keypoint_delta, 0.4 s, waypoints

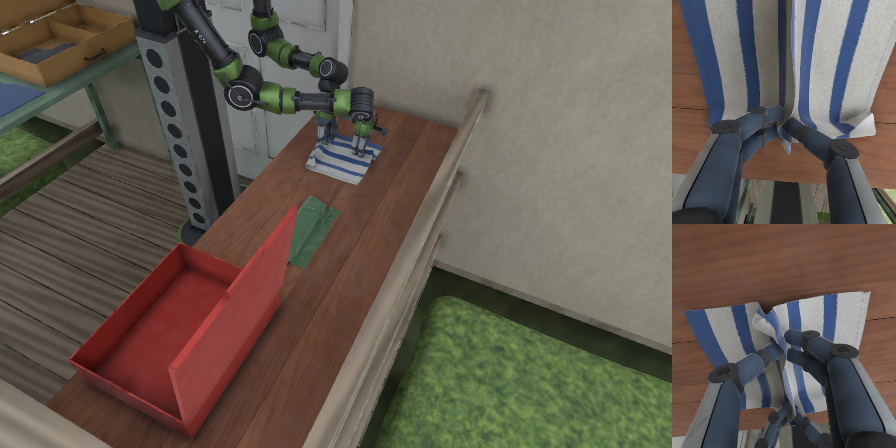R 117 925 1201, -6 100 0, -45 -3 -89, 0, tips 0 -7 143, 12 9 145, -12 8 145. L 2 925 1260, 8 100 0, -45 3 -89, 0, tips 0 7 142, 12 -8 145, -12 -8 145. Base. Camera 973, 3 73 68, 100 -4 0

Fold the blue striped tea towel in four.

R518432534t500509496i500493497m500492497 L517433534501500500500500500t500493496i500507497m500507497
